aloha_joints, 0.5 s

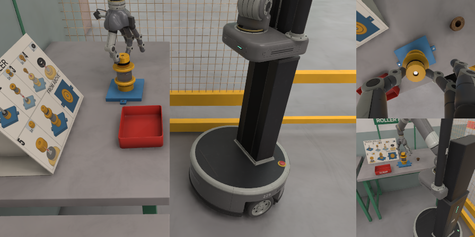R joints -27 35 -33 89 0 73 107, 653 32 1023, 0 0 -100, -75 -66 0, 45, tips 0 -35 175, 30 95 177, 0 33 178, -30 94 176. Torso joints 764. Camera 850 1088 1490, -31 -75 -59, -93 37 1
[-0.463, 0.605, -0.576, 1.554, -0.003, 1.280, 1.873, 0.29, 0.000, -0.035, 0.175, 0.030, 0.095, 0.177, 0.000, 0.033, 0.178, -0.030, 0.094, 0.176, 0.764]

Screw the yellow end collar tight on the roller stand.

[-0.527, 0.635, -0.678, 1.552, 0.064, 1.304, 2.228, 0.20, 0.000, -0.013, 0.168, 0.030, 0.094, 0.177, 0.000, -0.002, 0.165, -0.030, 0.095, 0.176, 0.764]
